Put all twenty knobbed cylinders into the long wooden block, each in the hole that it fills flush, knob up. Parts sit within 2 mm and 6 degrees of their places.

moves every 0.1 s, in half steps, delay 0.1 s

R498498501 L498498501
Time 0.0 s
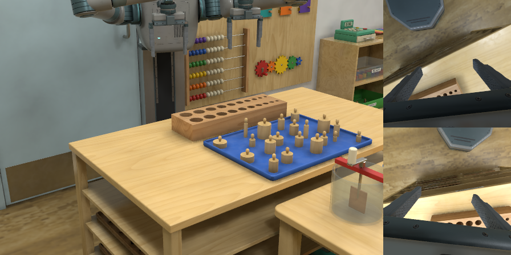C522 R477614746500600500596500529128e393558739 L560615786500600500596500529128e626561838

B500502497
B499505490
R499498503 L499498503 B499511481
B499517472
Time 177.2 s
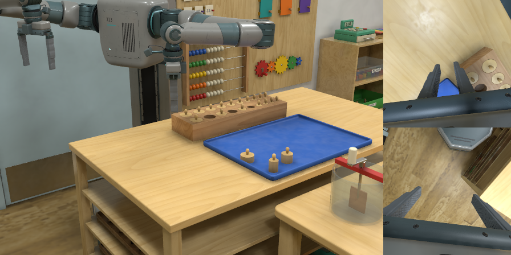C522 R353614698500600500587500451128e291558754 L490641642500600500495500600033e566580683

L607508416
L607512416
L607514416
L605516417
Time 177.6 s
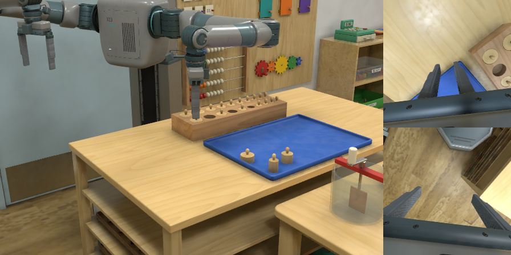C522 R353614698500600500587500451128e290558754 L509643627500600501495499600033e570581687

L605516417
L606518419
L605520417
L605520417
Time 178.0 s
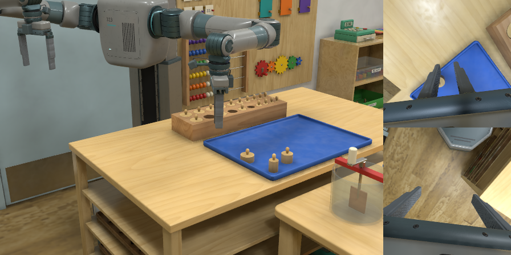C522 R353614698500600500587500451128e290558754 L525646614499600501495499600033e569581687

Re501502497 L605522417e472502466
L605522417
L604520418
L598520420
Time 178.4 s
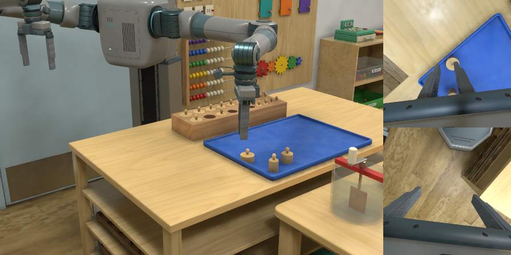C522 R353614698500600500587500451128e290558754 L547651598499600501495499600033e563582680

L583518432
L566516447
L539510468
L518502485
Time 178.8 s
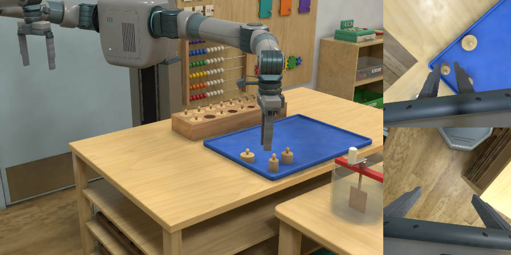C522 R353614698500600500587500451128e290558754 L560654587499600501495499600033e556583672

hold
hold
hold
hold
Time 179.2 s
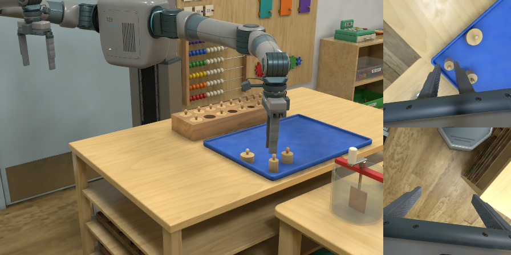C522 R353614698500600500587500451128e290558754 L562655585500600500495500600033e554584670

hold
L510502509
L518506513
L518510513
L509514507500500500490
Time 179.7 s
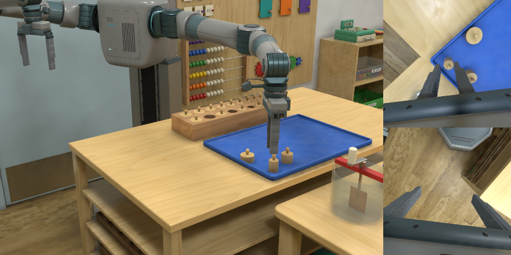C522 R353614698500600500587500451128e290558754 L564656586500600500495500600033e555584671

L501526504
L499534503
L499530503
L500518504
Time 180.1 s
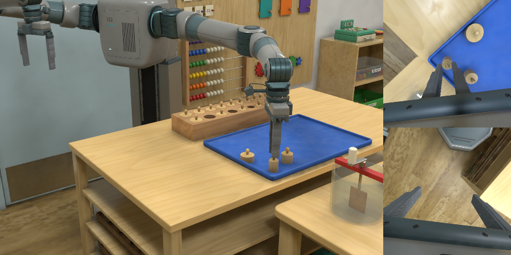C522 R353614698500600500587500451128e290558754 L565660586500600500495500600023e554586671

hold
hold
hold
L499498503498500501476
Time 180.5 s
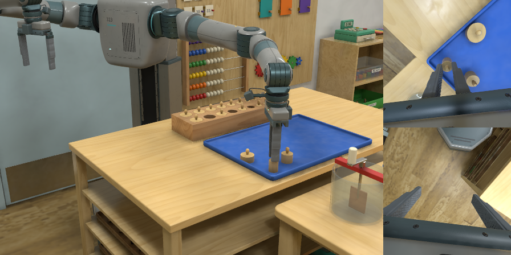C522 R353614698500600500587500451128e290558754 L565663586500600500495500600023e554586671

hold
hold
L499496503500500500500
L499492503
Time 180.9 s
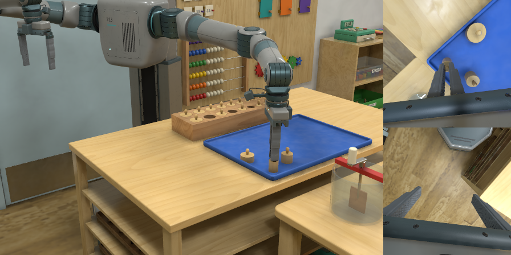C522 R353614698500600500587500451128e290558754 L565663586500600500495500600010e555586671

L499468503
L498440507
L498420529
L497418555
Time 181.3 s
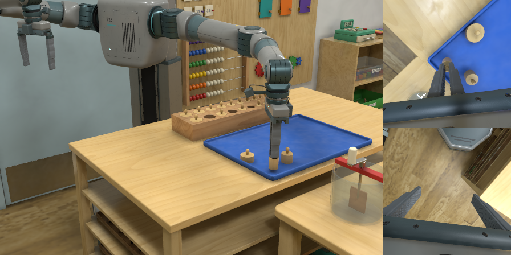C522 R353614698500600500587500451128e290558754 L565657587500600500495500600010e557584673

L497434589
L496452613
L496468630
L494476635
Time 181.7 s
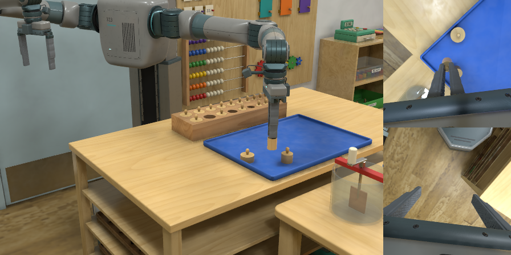C522 R353614698500600500587500451128e290558754 L564646602501600499495501600010e572581690

L492480638e565496610
L492482636e557498611
L494484635e550502609
L494484635e544502610
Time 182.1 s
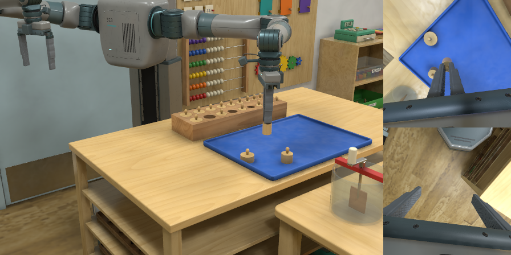C522 R353614698500600500587500451128e290558754 L564643625501600499495501600010e583580711

L494486637
L492488638
L492488638
L494488635e520504614
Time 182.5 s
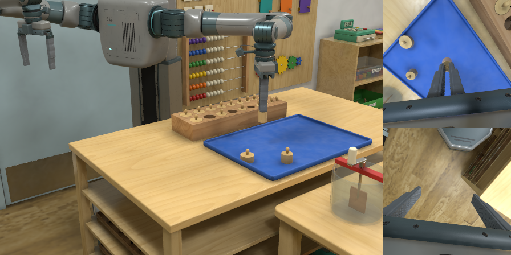C522 R353614698500600500587500451128e290558754 L563641648501600499495501600010e589580732

L494488635
L494488635
L494490637e501504620
L494490637e494504624
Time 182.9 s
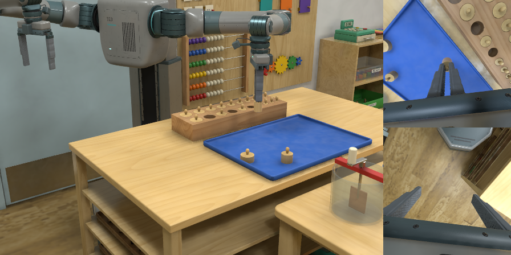C522 R353614698500600500587500451128e290558754 L562639668501600499495501600010e591580748

L494492637e488506626
L495492633e481502625
L494496614e477504609
L495498588e479504581
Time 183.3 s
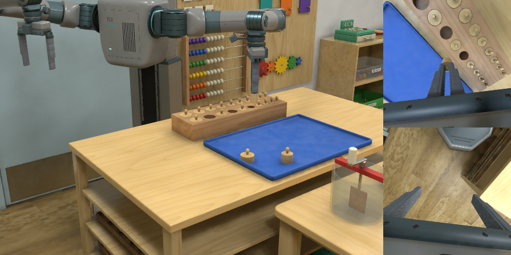C522 R353614698500600500587500451128e290558754 L561638691501600499495501600010e589581772

Re501502497 L497508553e486508548
L498516524
hold
hold
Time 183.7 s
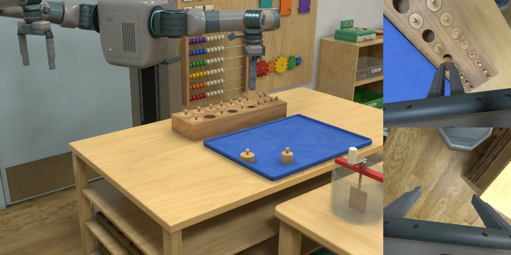C522 R353614698500600500587500451128e291558754 L560639703500600500495500600010e586583783

hold
L500498504
hold
L499502503
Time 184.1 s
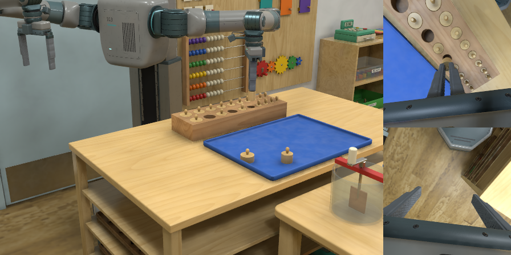C522 R353614698500600500587500451128e291558754 L560640703500600500495500600010e586583783

L499522503
L497544503
L497548503
L499538503
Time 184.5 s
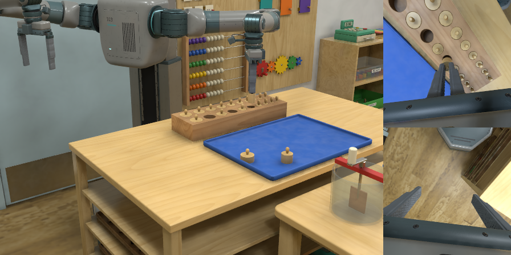C522 R353614698500600500587500451128e291558754 L560644703500600500495500600010e586584784

L499520503
hold
hold
hold
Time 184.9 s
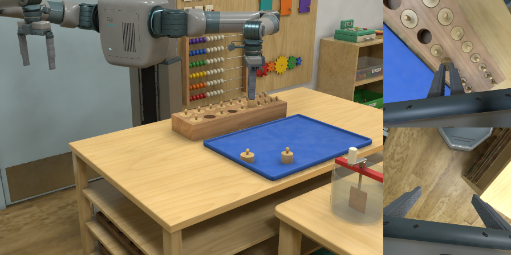C522 R353614698500600500587500451128e291558754 L560649703500600500495500600010e586585784

L501512502e500512500
L501526502e499518498
L499538503e499520496
L499538503e499516498
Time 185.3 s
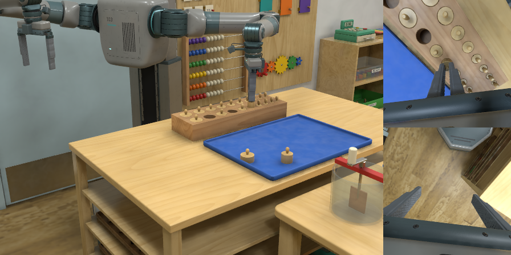C522 R353614698500600500587500451128e291558754 L560653703500600500495500600010e585588784

L499528503e499512498
L499516503
hold
L499500503500500500510
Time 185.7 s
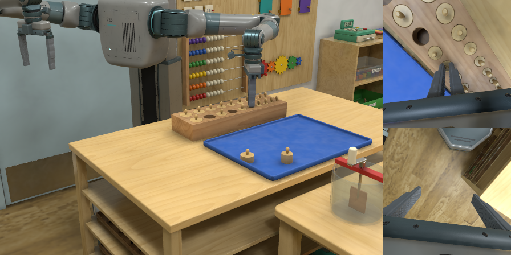C522 R353614698500600500587500451128e291558754 L560657703500600500495500600010e585589784

L501498502500500500508
hold
hold
L499494503
L499468503
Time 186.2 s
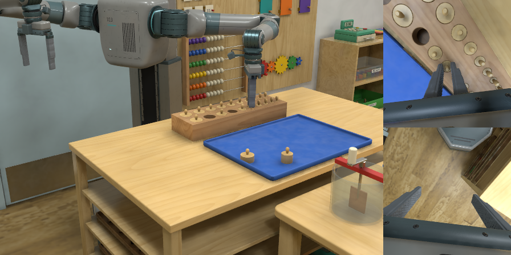C522 R353614698500600500587500451128e291558754 L560657703500600500495500600018e585589784

L500438500e503478497
L501408487e509466477
Re500500500 L505398468500500500515e513462456
L511418434e523464419
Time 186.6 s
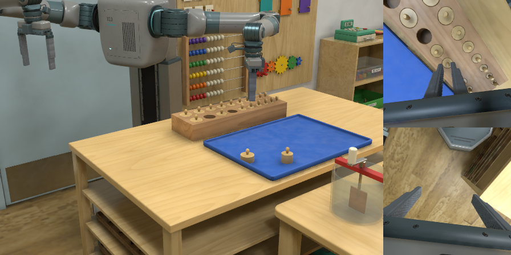C522 R353614698500600500587500451128e290558754 L560648702500600500495500600018e586586783

L518446401e523476393
L521480381e523486374
L524498371e516490374
L524512371e510496374
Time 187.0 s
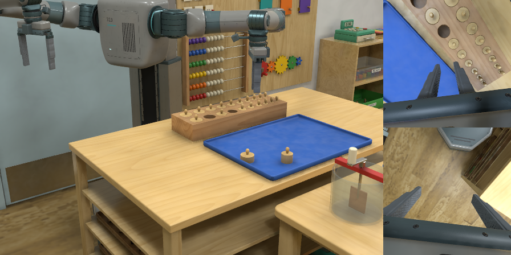C522 R353614698500600500587500451128e291558754 L563638687500600500495500600033e590581767

L522518372e503498379
L523524374e498500381
L524526373e491500381
L524530373e486500383
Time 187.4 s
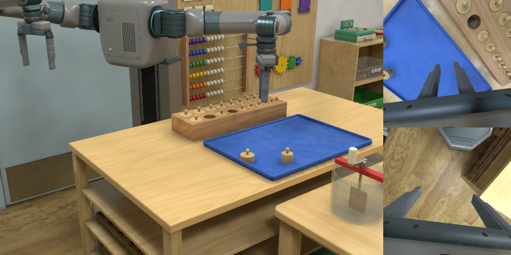C522 R353614698500600500587500451128e290558754 L568641662499600501495499600033e590581740

L524532373e481502383
L523534374
L523534376
L523536376
